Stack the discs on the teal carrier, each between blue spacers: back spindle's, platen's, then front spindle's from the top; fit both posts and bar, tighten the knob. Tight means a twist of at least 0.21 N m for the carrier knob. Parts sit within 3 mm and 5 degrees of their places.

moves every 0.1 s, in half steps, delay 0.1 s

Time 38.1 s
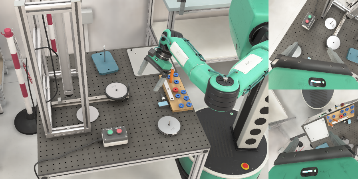C545 R565726614500600500498500400110e567710698 L523755511458587473446500584110e579695440

R504498499500588500493e535392538 L478514499e490504510
R504498501500606500493e540392535 L455530501e480512518
R502498502500610500493 L434544501500500502500e472518525
R500498502500610500493e515464507 L418554499
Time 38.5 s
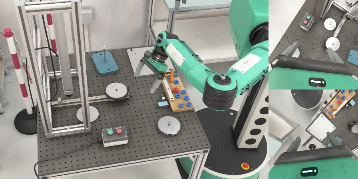C545 R565726614500600500438501422093e574690704 L515759511458587473446500584110e576697443

R500500498500602502493 L411558498
R504506489498566502493 L411558498
R505516477496530501493 L411558498
R505532456491522504493 L410558500
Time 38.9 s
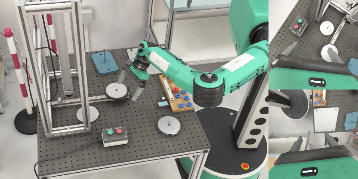C545 R565727613500600499404500472079e573687703 L496773511459587473445500584110e568704451

R503546435489526506493 L410560500500500502500
R504554423489530506493 L411558498
R505558417487532505493e457518444 L411558498e463536562
R505560417485534505493 L416554499e466536564
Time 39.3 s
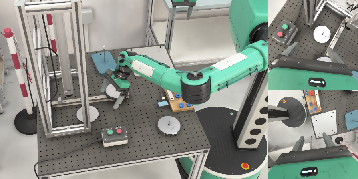C545 R565738598495600492400495493065e565691693 L475786511459587472445501584110e560712463

R505558419484534507493 L426546501e470538563
R505558419486534507493 L447532501e479530551
R505560417487534505493 L467518499
R505560415484534507493 L486506499
